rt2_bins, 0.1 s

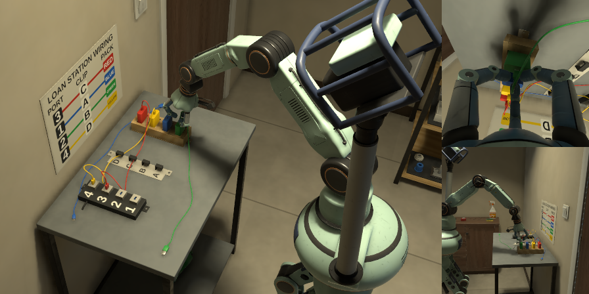R 580 -217 96, 24 -7 -97, 33 94 1, 17, tips 0 -17 132, 14 9 132, -14 8 132. Base. Camera -17 1138 1435, 22 -68 -70, -93 -36 5

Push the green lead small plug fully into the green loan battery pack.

0 127 128 129 133 138 124 223 128 128 128 128 128 128 128 128 128 128 128 128
